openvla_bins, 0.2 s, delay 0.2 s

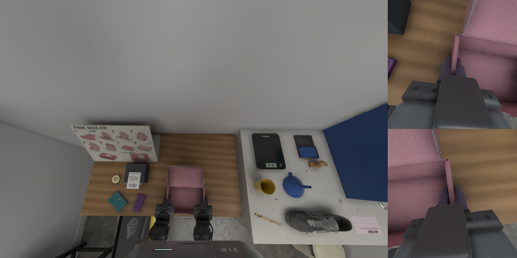R 60 411 831, 11 -31 95, 99 -2 -12, 17. L -152 398 827, 1 -38 92, 100 6 1, 13. Base. Head 0 69. Camera 1749, 0 -36 -93

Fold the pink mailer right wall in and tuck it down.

128 128 128 128 128 128 38 128 128 128 128 128 128 0 128 128 128 128 128
